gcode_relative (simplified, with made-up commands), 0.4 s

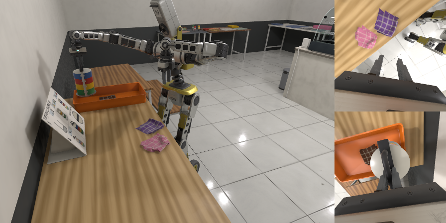R 512 -494 321, 0 0 -100, 87 -50 0, 11. L 382 223 327, -1 0 -100, -99 -17 1, 38. Base. Camera 1274 987 760, -67 -57 -48, -65 76 0

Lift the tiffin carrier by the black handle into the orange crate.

T1 G91 G1 X0.6 Y-0.2 Z-11.7 A0.0 B0.0 C0.0 S0.0
